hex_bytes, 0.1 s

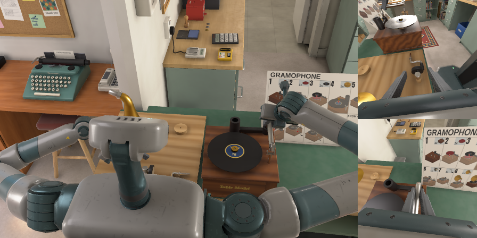R 287 894 961, -7 80 59, 98 17 -12, 17. L -192 996 867, 73 67 -12, -16 0 -99, 72. Base. Camera 1940, -4 66 75, 100 6 0

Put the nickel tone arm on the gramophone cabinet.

7FA8077FC800800800FF8800800800800800800704800800800
